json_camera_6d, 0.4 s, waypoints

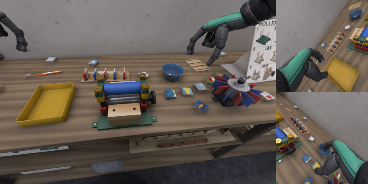R 210 -123 385, -19 76 62, -42 -64 65, 69, tips 15 5 125, 23 89 126, 6 89 125, -10 40 66, -22 39 59. L -351 -114 311, -4 71 71, -31 66 -68, 40, tips 15 -19 124, 24 -74 126, 6 -74 125, -10 -40 66, -22 -39 60. Base. Head -7 36. Camera 394, 2 -70 -71
{"right": {"position": [0.210, -0.123, 0.385], "rotation": [-0.887, 0.139, -0.441, -0.421, -0.636, 0.647], "gripper": 0.069, "thumb": [0.015, 0.005, 0.125], "index": [0.023, 0.089, 0.126], "middle": [0.006, 0.089, 0.125], "ring": [-0.010, 0.040, 0.066], "little": [-0.022, 0.039, 0.059]}, "left": {"position": [-0.351, -0.114, 0.311], "rotation": [0.949, 0.246, -0.198, -0.314, 0.664, -0.679], "gripper": 0.040, "thumb": [0.015, -0.019, 0.124], "index": [0.024, -0.074, 0.126], "middle": [0.006, -0.074, 0.125], "ring": [-0.010, -0.040, 0.066], "little": [-0.022, -0.039, 0.060]}, "base": [0.000, 0.000, 0.000], "head": [-0.121, 0.621]}

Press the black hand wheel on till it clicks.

{"right": {"position": [0.246, -0.155, 0.369], "rotation": [-0.850, 0.358, -0.387, -0.526, -0.619, 0.583], "gripper": 0.068, "thumb": [0.015, 0.005, 0.125], "index": [0.024, 0.089, 0.126], "middle": [0.006, 0.089, 0.125], "ring": [-0.010, 0.041, 0.066], "little": [-0.021, 0.039, 0.058]}, "left": {"position": [-0.351, -0.114, 0.311], "rotation": [0.949, 0.247, -0.198, -0.314, 0.664, -0.679], "gripper": 0.040, "thumb": [0.016, -0.018, 0.125], "index": [0.023, -0.075, 0.125], "middle": [0.006, -0.074, 0.125], "ring": [-0.010, -0.040, 0.066], "little": [-0.021, -0.039, 0.060]}, "base": [0.000, 0.000, 0.000], "head": [-0.123, 0.621]}
